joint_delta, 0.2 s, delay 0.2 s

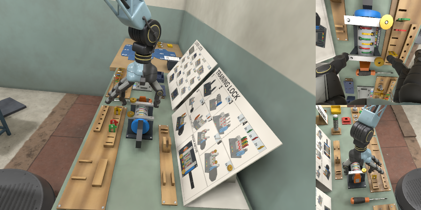R joints 22 47 38 101 -40 46 -134, 740 59 92, 1 -1 -100, -99 17 -1, 109, tips 0 -68 176, 30 124 157, 0 65 178, -30 124 157. Torso joints 518. Camera 637 -550 487, 24 80 -54, 97 -21 12

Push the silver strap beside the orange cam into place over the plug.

R499508500488501507495494t500506501i500500500m500500500r500500500
